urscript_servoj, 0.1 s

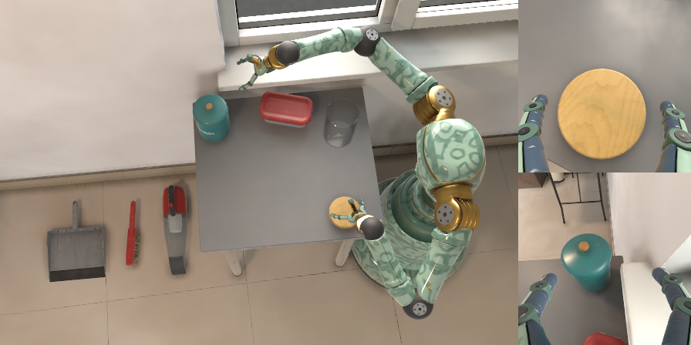R joints 122 51 -96 70 79 -53 113, 623 -310 261, 81 -1 -59, 0 -100 1, 74, tips 0 -43 96, 0 42 97. L joints 46 54 -36 140 74 -75 90, 339 71 68, 24 -59 -77, -93 -37 0, 83, tips 0 50 96, 0 -49 97. Torso joints 210. Camera 588 570 1839, 0 -34 -94, -100 8 -3
servoj([2.1239, 0.8977, -1.6793, 1.2274, 1.3796, -0.9330, 1.9807]) # right
rq_move(27) # right
set_thumb([0.000, -0.043, 0.096]) # right
set_index([0.000, 0.042, 0.097]) # right
servoj([0.7953, 0.9427, -0.6326, 2.4400, 1.2895, -1.3004, 1.5635]) # left
rq_move(0) # left
set_thumb([0.000, 0.050, 0.096]) # left
set_index([0.000, -0.049, 0.097]) # left
set_torso([0.210])

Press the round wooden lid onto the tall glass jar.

servoj([2.1548, 0.9723, -1.6481, 1.2890, 1.4440, -1.0039, 1.8965]) # right
rq_move(25) # right
set_index([0.000, 0.043, 0.097]) # right
servoj([0.8024, 0.9278, -0.6444, 2.4328, 1.2866, -1.3080, 1.5586]) # left
